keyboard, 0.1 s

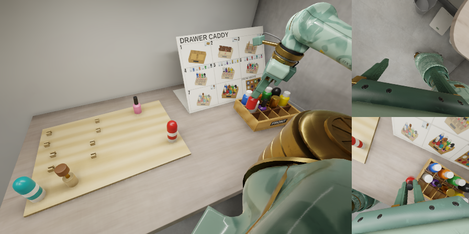R 262 299 450, -22 97 13, 50 0 87, 15. L -398 288 -173, -1 100 0, 75 1 66, 110. Base. Head -52 42. Camera 1285, 0 67 74, 100 0 0

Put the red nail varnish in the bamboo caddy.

R> d12 r1 x14
